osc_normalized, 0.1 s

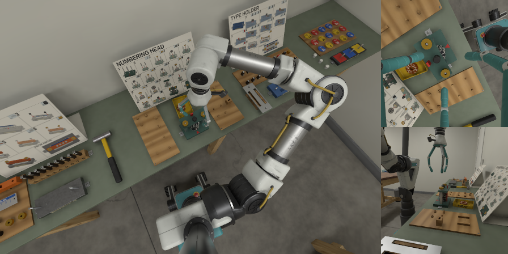R 417 -163 223, 0 0 -100, -62 79 0, 87, tips 0 -50 199, 43 25 199, -43 25 200. Camera 142 -27 868, 34 -12 -93, -35 -94 0

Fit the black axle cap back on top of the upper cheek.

[-0.061, -0.009, 0.032, 0.000, 0.000, 0.000, -0.02, 0.000, 0.000, 0.000, 0.000, 0.000, 0.000, 0.000, 0.000, 0.000]
